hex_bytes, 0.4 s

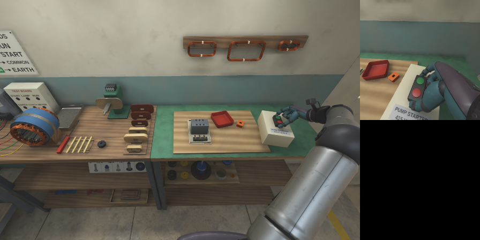R 510 581 608, -57 81 11, 20 1 98, 45, tips 15 6 124, 15 87 126, 7 45 63, -10 43 56, -22 41 51. Camera 730, 0 69 72, 100 0 0

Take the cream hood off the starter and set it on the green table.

51085378E7B780D84AB0880A80180C800800800800800800800800800800800800
